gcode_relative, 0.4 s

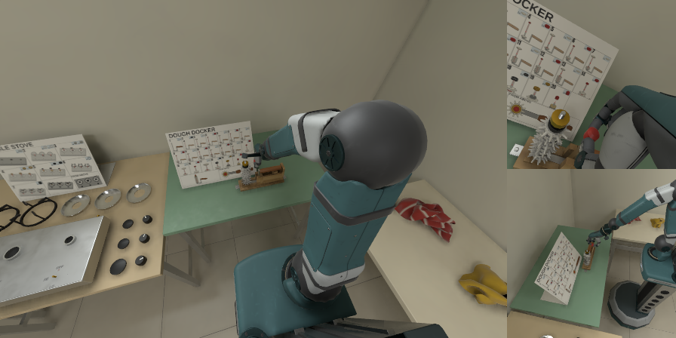R 521 62 206, 4 20 -98, 98 -18 1, 4, tips 18 33 106, 18 59 108, 6 45 62. Base. Head -10 50. Camera 15 160 778, 63 -11 -77, -17 -98 0

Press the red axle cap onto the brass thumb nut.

G91 G1 X-5.1 Y11.0 Z2.6 A-0.1 B-0.2 C1.3 S0.0
